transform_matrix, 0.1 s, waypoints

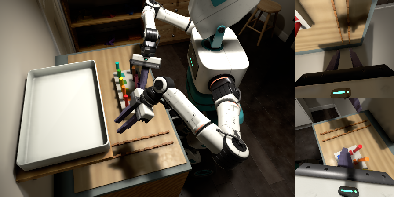R 398 120 174, 18 57 -80, 95 -30 0, 0. L 495 329 202, 66 15 -73, -22 98 0, 39. Base. Camera 403 792 929, -3 -64 -77, -100 4 0
right matrix: 0.242 0.953 0.180 0.398 0.768 -0.302 0.565 0.120 0.593 0.001 -0.805 0.174; gripper: 0.000
left matrix: -0.714 -0.219 0.665 0.495 -0.158 0.976 0.152 0.329 -0.682 0.003 -0.731 0.202; gripper: 0.039
base: 0.000 0.000 0.000

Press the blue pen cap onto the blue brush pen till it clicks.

right matrix: 0.238 0.956 0.170 0.398 0.782 -0.293 0.551 0.119 0.576 0.002 -0.817 0.188
left matrix: -0.715 -0.219 0.664 0.496 -0.158 0.976 0.152 0.329 -0.681 0.003 -0.732 0.202
